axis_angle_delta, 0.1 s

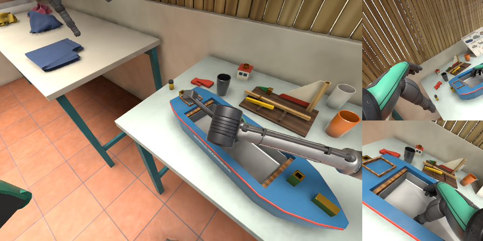R 474 29 47, 13 21 -97, 88 -47 1, 78, tips 12 8 127, 20 105 124, 5 95 127, -12 99 123, -28 76 110. L 532 400 341, 21 -51 -83, -69 53 -50, 96, tips 15 12 123, 21 -106 124, 4 -106 125, -13 -107 122, -28 -104 102. Base. Head 18 40. Camera 146 27 467, 62 24 -75, 31 -95 -5

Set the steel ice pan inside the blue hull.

right position: 0.0 0.1 -0.2; rotation: 0.22 0.97 0.10 0.7; gripper: 7.4; thumb: 0.3 -0.3 -0.3; index: 0.1 -1.2 0.1; middle: -0.1 -0.6 -0.2; ring: 0.0 -0.7 -0.2; little: 0.0 0.8 -0.1
left position: 0.1 0.0 0.0; thumb: 0.0 0.0 0.0; index: 0.0 0.0 0.0; middle: 0.0 0.0 0.0; ring: 0.0 0.0 0.0; little: 0.0 0.0 0.0
base: 0.0 0.0 0.0
